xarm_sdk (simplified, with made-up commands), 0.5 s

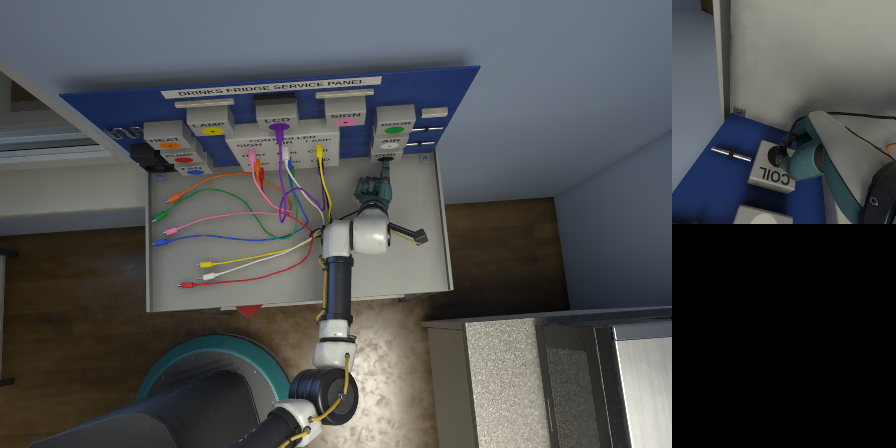R 477 -707 88, 86 -49 -12, -5 15 -99, 0, tips 13 40 123, 16 60 126, 7 45 63, -10 42 56, -22 42 51. Base. Camera 185 -498 1270, 17 -5 -98, -30 -95 0
arm.set_servo_cartesian([476.7, -707.2, 88.4, -96.8, 6.0, -120.6])
arm.set_gripper_position(0)
arm.move_thumb(12.9, 39.7, 123.2)
arm.move_index(16.3, 60.0, 125.9)
arm.move_middle(6.8, 44.6, 62.8)
arm.move_ring(-9.8, 42.3, 55.8)
arm.move_little(-22.0, 41.6, 50.9)
base.move(0.0, 0.0, 0.0)

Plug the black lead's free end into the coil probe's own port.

arm.set_servo_cartesian([474.0, -705.6, 86.9, -94.5, 7.1, -120.4])
arm.move_thumb(20.9, 78.6, 100.3)
arm.move_index(25.0, 16.2, 98.8)
arm.move_middle(6.7, 44.6, 62.8)
arm.move_ring(-9.9, 41.8, 56.1)
arm.move_little(-21.6, 41.6, 50.9)
base.move(0.3, -0.1, 0.1)
